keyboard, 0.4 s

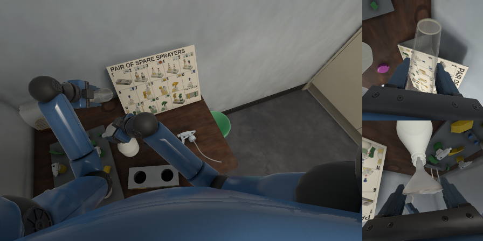R -253 616 287, -66 71 25, -36 0 -93, 72. L -345 579 418, 15 85 50, -4 -50 87, 52. Base. Camera 830, 0 88 47, 100 0 0

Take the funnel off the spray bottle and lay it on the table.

R> d46 r6 w36 i7 q13 l15 x5 L> x10
